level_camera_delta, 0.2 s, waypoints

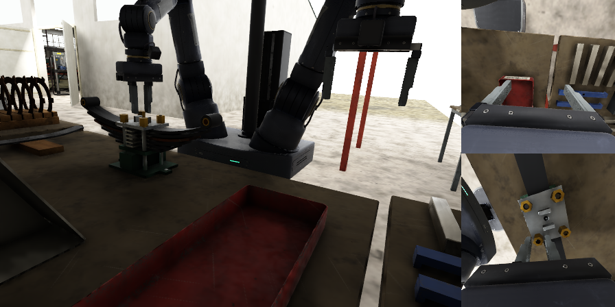R -240 104 763, 0 100 0, -69 0 -73, 27. L 231 24 489, 0 100 0, 85 0 -53, 110. Base. Camera 258, 1 28 96, 100 -5 0

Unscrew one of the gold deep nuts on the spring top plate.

R500500499499538500485 L500500500500500500500 B500500500
